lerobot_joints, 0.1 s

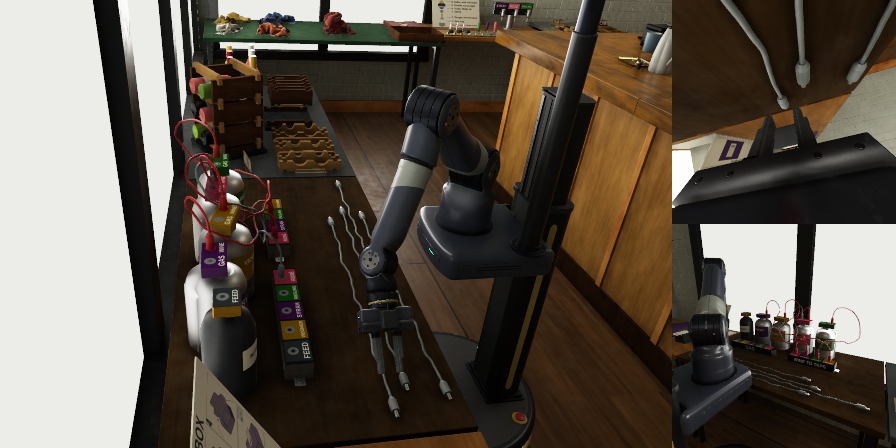R joints -43 59 89 93 32 49, 387 463 63, -1 70 -71, -100 -1 1, 28. Torso joints 513. Base. Camera 698 1295 891, -18 -85 -49, -98 17 6
{"j1.pos": -42.9, "j2.pos": 58.7, "j3.pos": 89.3, "j4.pos": 92.7, "j5.pos": 31.6, "j6.pos": 49.1, "grip.pos": 26, "t1.pos": 513.0, "forward.pos": 0.0, "left.pos": 0.0, "turn_left.pos": 0.0}

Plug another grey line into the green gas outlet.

{"j1.pos": -43.8, "j2.pos": 60.1, "j3.pos": 87.7, "j4.pos": 93.5, "j5.pos": 30.9, "j6.pos": 49.5, "grip.pos": 23, "t1.pos": 512.9, "forward.pos": -0.1, "left.pos": 0.1, "turn_left.pos": 0.0}
